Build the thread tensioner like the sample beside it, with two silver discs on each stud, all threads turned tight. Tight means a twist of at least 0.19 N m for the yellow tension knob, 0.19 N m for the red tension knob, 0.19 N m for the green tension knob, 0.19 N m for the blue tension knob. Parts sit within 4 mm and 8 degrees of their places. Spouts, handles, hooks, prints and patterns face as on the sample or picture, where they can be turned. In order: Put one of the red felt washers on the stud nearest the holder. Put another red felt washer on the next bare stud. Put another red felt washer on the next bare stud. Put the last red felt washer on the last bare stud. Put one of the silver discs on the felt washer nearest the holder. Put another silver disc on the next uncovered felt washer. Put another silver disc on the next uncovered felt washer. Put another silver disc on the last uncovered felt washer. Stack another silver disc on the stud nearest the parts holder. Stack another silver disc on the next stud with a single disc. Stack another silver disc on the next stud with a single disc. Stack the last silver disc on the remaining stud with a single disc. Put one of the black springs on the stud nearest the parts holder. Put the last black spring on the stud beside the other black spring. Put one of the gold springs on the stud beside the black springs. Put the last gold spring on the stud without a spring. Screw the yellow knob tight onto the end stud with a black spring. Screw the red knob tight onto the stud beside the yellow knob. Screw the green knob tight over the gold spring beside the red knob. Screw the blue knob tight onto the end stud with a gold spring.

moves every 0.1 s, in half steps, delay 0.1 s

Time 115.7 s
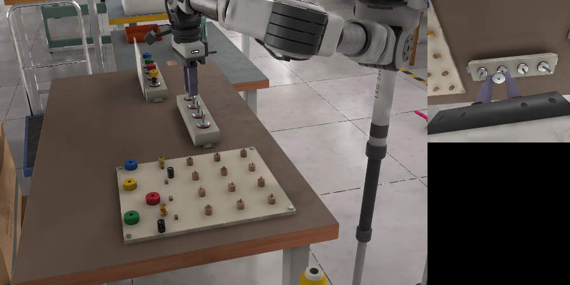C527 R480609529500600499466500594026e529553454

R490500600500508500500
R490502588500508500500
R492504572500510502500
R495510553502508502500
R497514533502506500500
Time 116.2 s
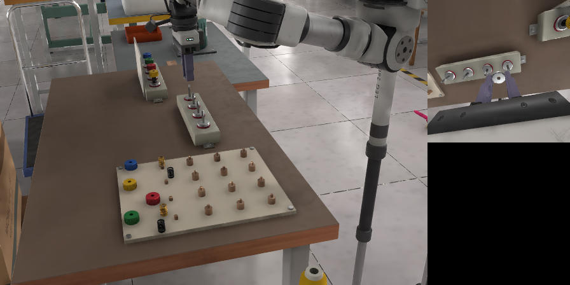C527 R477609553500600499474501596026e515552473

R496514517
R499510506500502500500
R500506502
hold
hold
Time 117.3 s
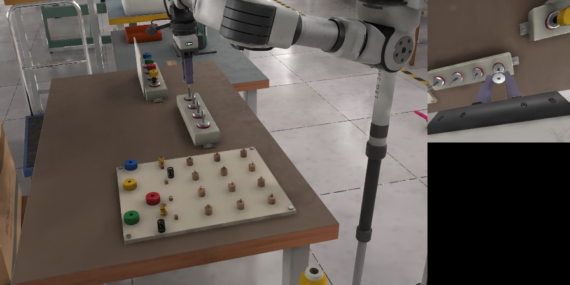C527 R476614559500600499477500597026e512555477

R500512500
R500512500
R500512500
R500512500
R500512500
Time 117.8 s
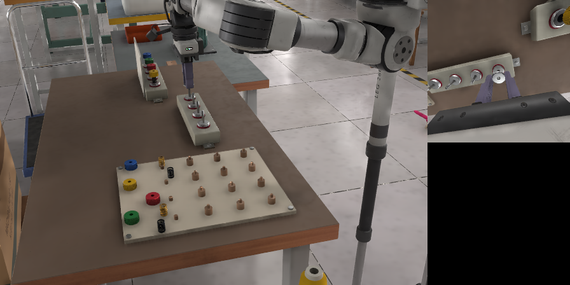C527 R476617559500600499478500597026e512556477

R500510500
R500510500
R500512500
R500512500
R500512500
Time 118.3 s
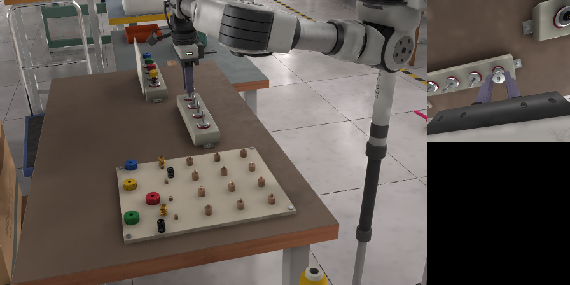C527 R476620559500600499478500597026e512558476

R500512500
R500512500
R500510500
R500510500
R500512500
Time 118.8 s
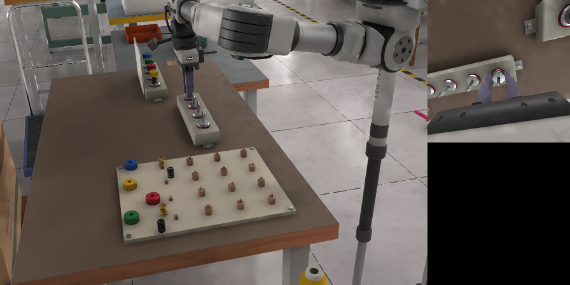C527 R476623559500600499478500597026e511559476

R500510500500500500510
hold
hold
hold
R500500500
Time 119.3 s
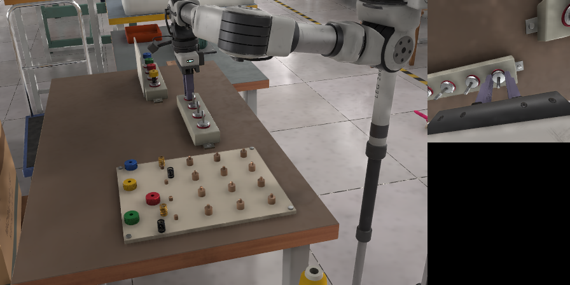C527 R476624559500600499478500597032e511560476

hold
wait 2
R500488500
R500474500
R500456498
R499446492500500500485
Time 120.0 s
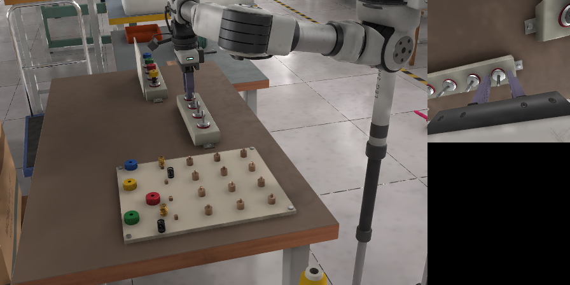C527 R476622559500600499478500597036e511559476

R497446466
R495458434e534476453
R493478406
R493496394
R492504388
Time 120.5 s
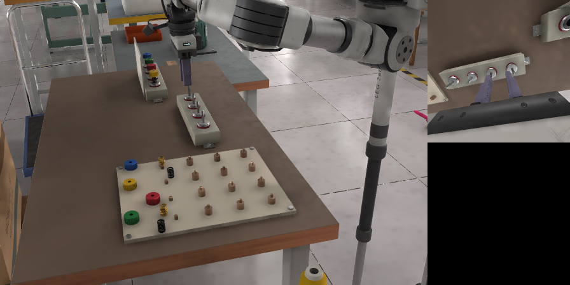C527 R476611547499600500478500597022e518553467

R492504386
R492504386
R492504388
R492504388
R492504386
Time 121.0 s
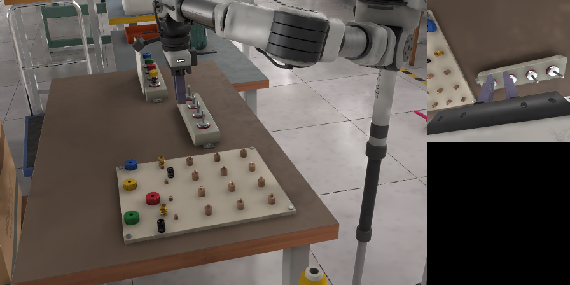C527 R474612517500600500478500597021e533556449

R492504386
R492504386
R492504388
R492504388
R492508396
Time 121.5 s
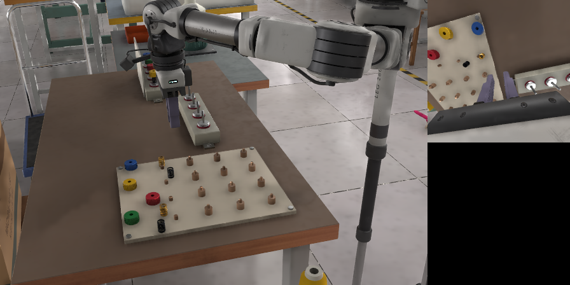C527 R472612486500600499478501597021e548560438

R493516410
R495530438
R497542464
R498542486
R499530494
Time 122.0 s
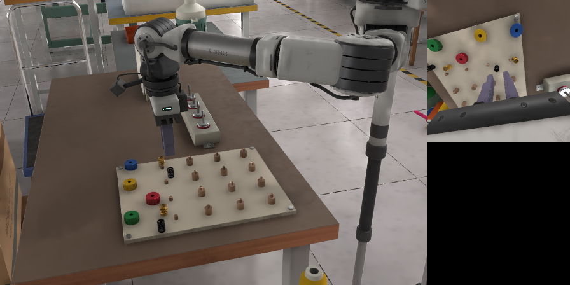C527 R471618466500600499478501597021e554565433

R500518500
R500510502
hold
R500502500
hold
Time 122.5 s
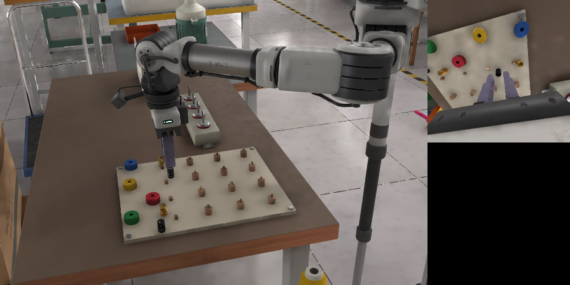C527 R471623466500600499478501597021e554567433

hold
R500512500
R502522500
R502526500
R500522498
R500516500
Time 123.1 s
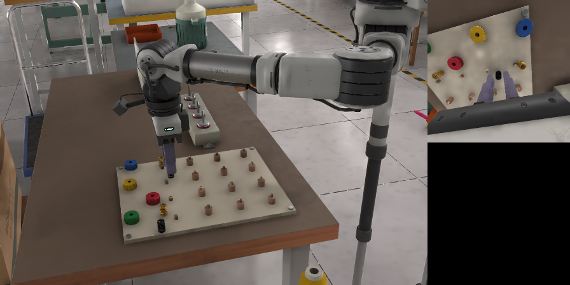C527 R471628465500600499478501597021e555569432

R500510500
hold
hold
hold
R500500500500500500488
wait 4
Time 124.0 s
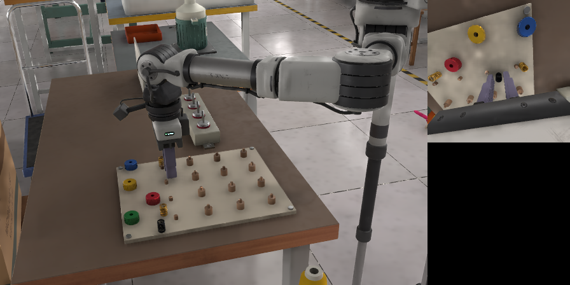C527 R471629465500600499478501597021e554570432

hold
R500498500
R500490500500500500496
R500478500
R500466500
R500450500
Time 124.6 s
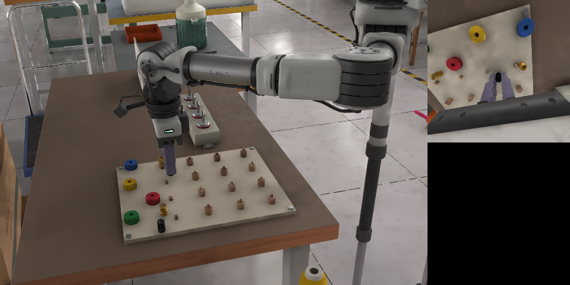C527 R471627465500600499478501597012e555569432

R501432504
R507428523
R520436554
R528456583
R534478598
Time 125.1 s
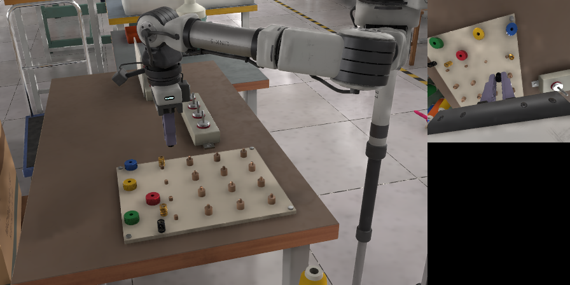C527 R473611471500600499477501597012e554561434

R537494604e482478515
R537496604
R534496600
R531498595
R527500581
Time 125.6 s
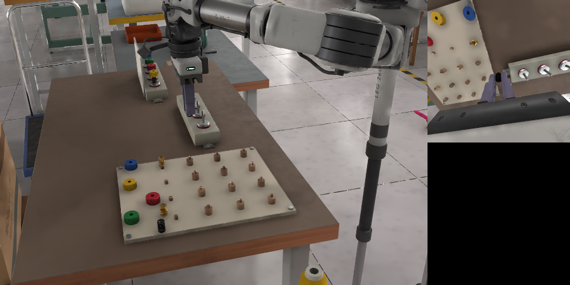C527 R482608498500600499477501597012e549555438

R523504565
R517508548
R510512531
R504514516
R503512506
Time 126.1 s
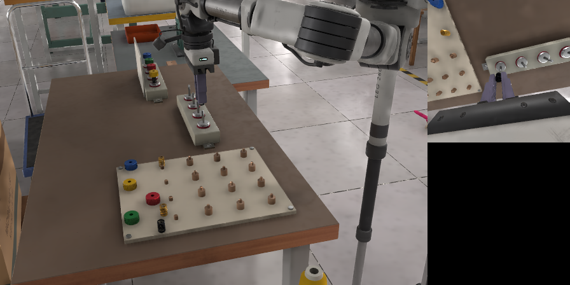C527 R487610513500600499477501597012e542553443

R500506502
R500502500
hold
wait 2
R500502500
R500506500
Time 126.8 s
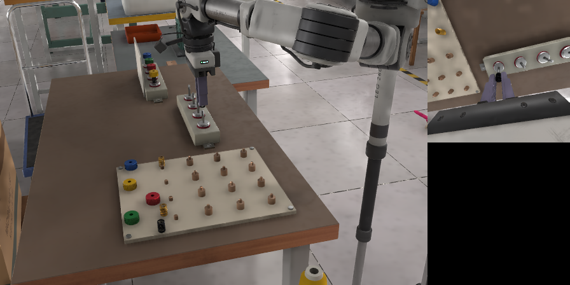C527 R487611514500600499478501597012e542554443

R500510500
R500510500
R500510500
R500510500
R500512500
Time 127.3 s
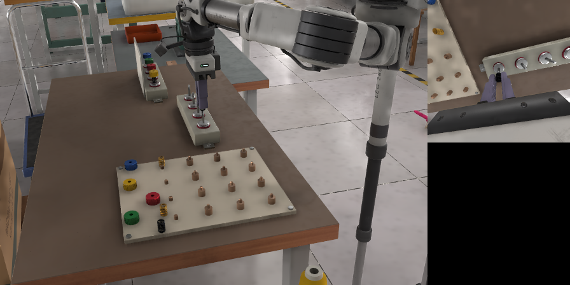C527 R487613514500600499478501597012e542555443

R500512500
R500510500
R500510500
R500510500
R500510500
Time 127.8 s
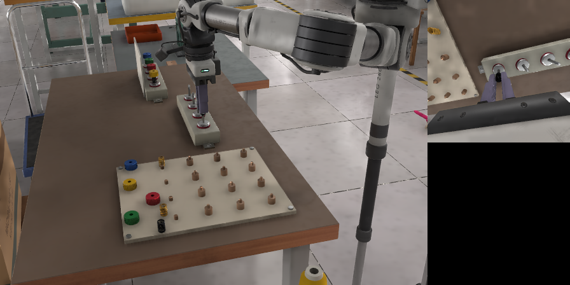C527 R487616514500600499478501597012e541556443

R500510500
R500510500
R500510500
R500512500
R500512500
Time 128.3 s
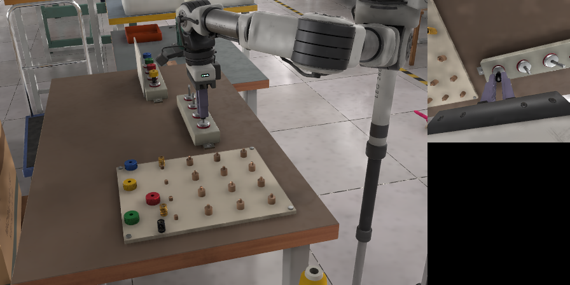C527 R487619514500600499478501597012e541557442

R500510500
R500508500500500500510
R500504500500500500508
hold
R500500500
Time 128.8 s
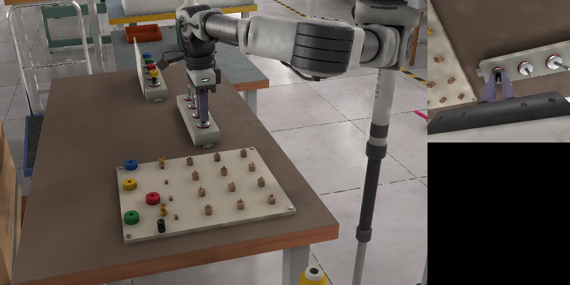C527 R487621514500600499478501597012e541559442

hold
hold
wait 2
R500488500
R500474498
R499458494
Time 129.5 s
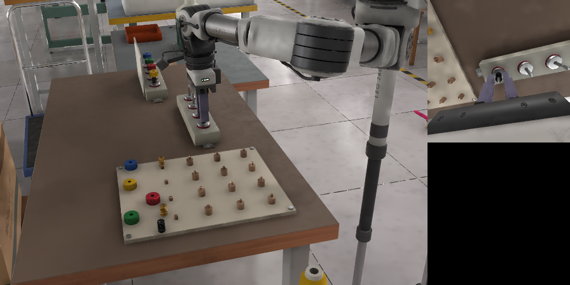C527 R487621514500600499478501597020e541558442

R496450484
R492460455
R485478423500498500500
R482494402500496500500
R479502392500496500500
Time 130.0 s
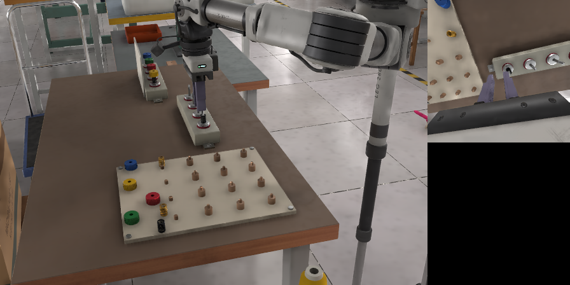C527 R486611505500600499477501597020e547555439

R479504390500496500500
R481504390500496500500
R480504388498496500500
R478504388498496500500
R479504390500496500500
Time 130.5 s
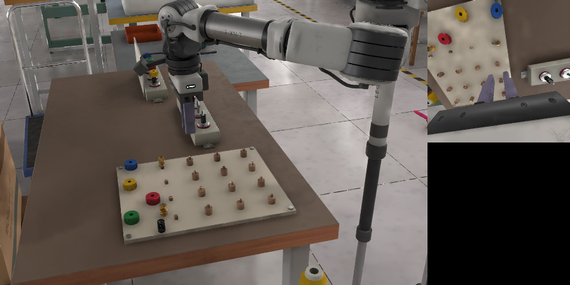C527 R481611476500600499473501596020e559560432

R479504390500496500500
R479504390498496500500
R479504390498496500500
R481504390498496502500
R481506390500496502500
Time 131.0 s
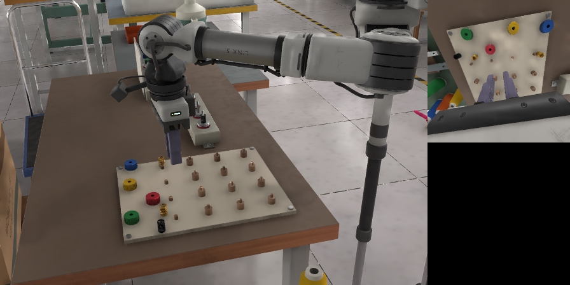C527 R475612446501600499470501595020e563563430

R482510398500496500500
R482516412498496500500
R487528439498496500500
R493540465498496500500
R496540484498496500500
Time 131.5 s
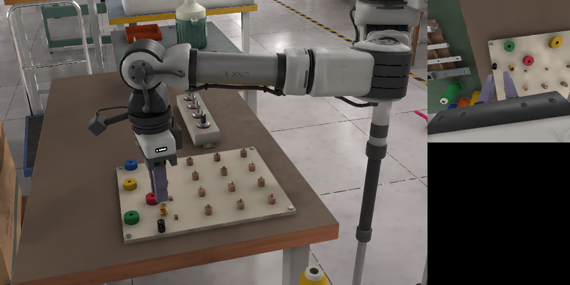C527 R472616422500600500466500594020e560566430

R497530496
R500518500
R500510500
hold
hold
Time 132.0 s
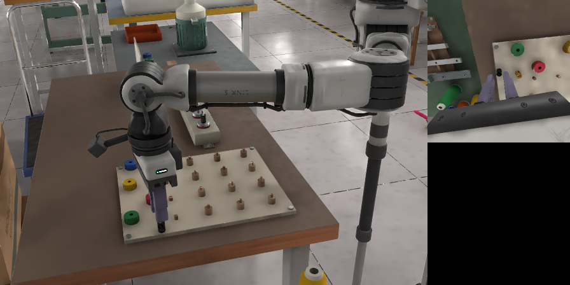C527 R471623420500600499465501594020e560570430

hold
R500512502
R500524502
R500526500
R500520500
R500516500
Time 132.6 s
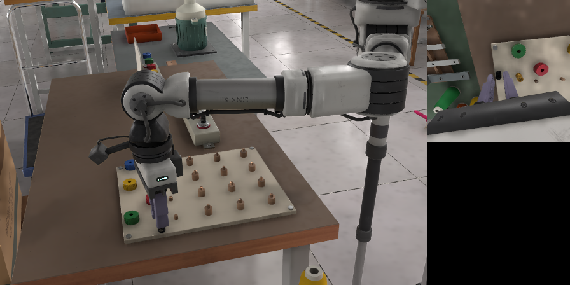C527 R471627420500600499465501594020e560571430

R500512500
hold
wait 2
R500500500500500500489
hold
hold
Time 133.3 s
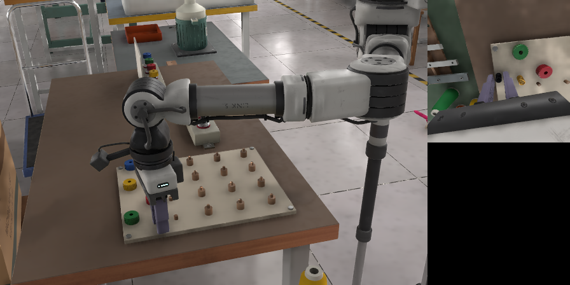C527 R471629420500600499465501594020e560573430

hold
hold
hold
R500496500500500500496
R500490500
R500478500
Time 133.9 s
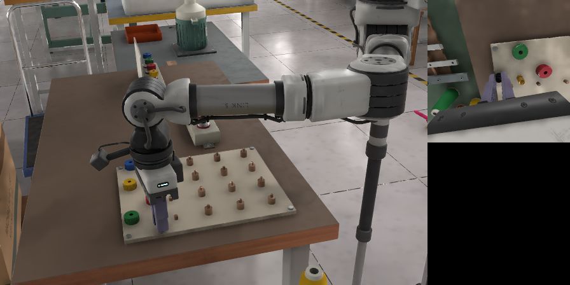C527 R471629420500600499465501594012e560573430

R500466500
R500450502
R501434504
R503430524500502500500
R508438557
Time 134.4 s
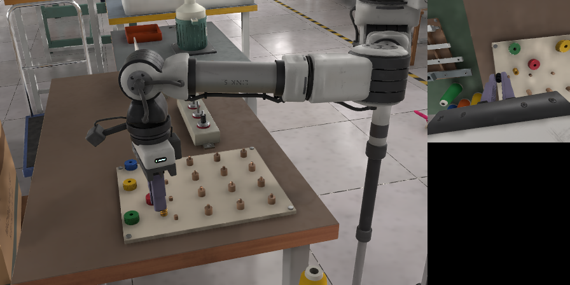C527 R471616421500600499465501594012e560567430

R512458587502504500500
R514480603
R513494607502504500500
R513498609
R514498611500504500500
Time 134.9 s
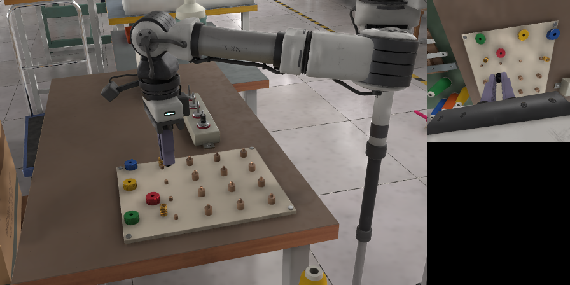C527 R474609445500600499468501595012e562561431

R514498611e485484510
R513498609502504500500e480482513
R515498609e474486514
R515498609502504500500
R513500609
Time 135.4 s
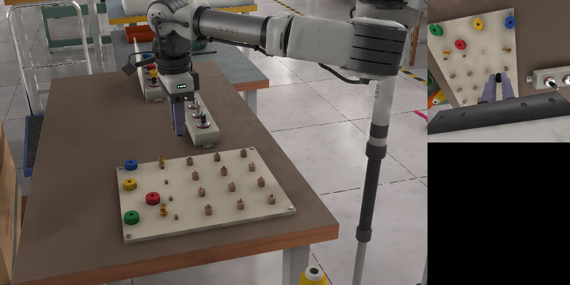C527 R477608474500600499470501596012e558557433

R513498609500504500500
R513498609
R513498609500504500500
R513498607
R514498603502504498500
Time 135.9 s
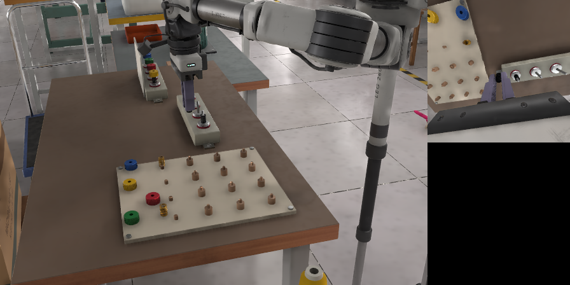C527 R481608504499600499474501597012e546554440

R514498597
R512502585500504500500
R508506570
R505510550
R504512532502502500500
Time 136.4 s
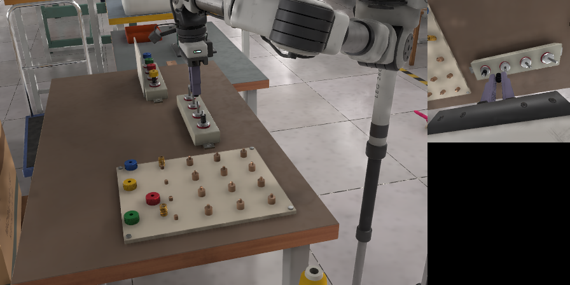C527 R483609526500600499476501597012e533552451

R502512516
R501510506
R500506502
R500504500
hold
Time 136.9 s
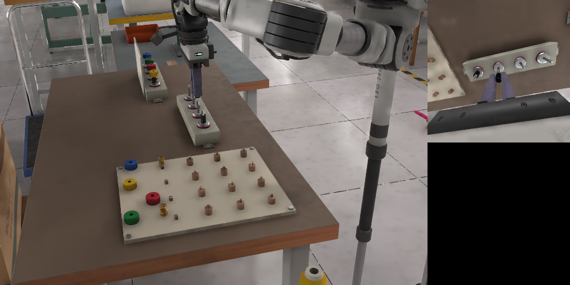C527 R484611529500600500477500597012e531553453

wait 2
R500502500
R500506500
R500510500
R500510500
R500510500
